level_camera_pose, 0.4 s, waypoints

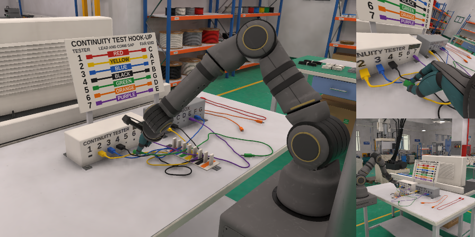R -107 471 892, -45 89 11, 29 3 96, 1, tips 13 29 104, 14 47 105, 5 38 53. Base. Camera 525, 1 37 93, 100 -3 0
R473618473455589511529503596001t500500500i500500500m500500500 B500500500

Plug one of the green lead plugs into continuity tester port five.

R469620482462589525561504579000t503522491i503478489
